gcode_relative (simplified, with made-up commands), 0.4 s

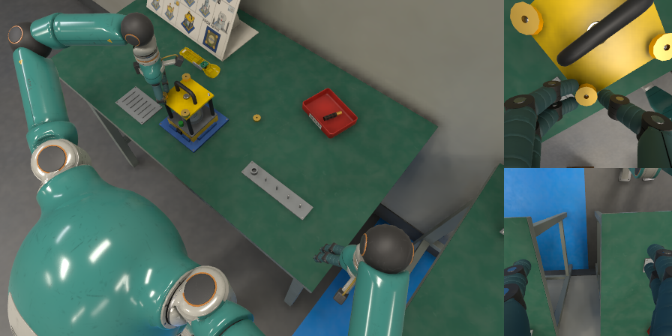R 322 -427 203, 1 1 -100, 0 100 1, 126, tips 0 -75 146, 12 74 147, -12 74 147. L 420 256 152, 1 1 -100, -63 -78 -1, 21, tips 0 20 145, 12 -18 146, -12 -18 147. Base. Camera 98 -376 968, 33 31 -89, 65 -76 -2

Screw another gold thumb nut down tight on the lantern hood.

T2 G91 G1 X1.4 Y-0.4 Z-0.6 A-0.1 B0.2 C47.6 S22.7
T2 M100 (thumb) 0.0 1.6 0.2
T2 M100 (middle) 0.0 -2.3 0.1
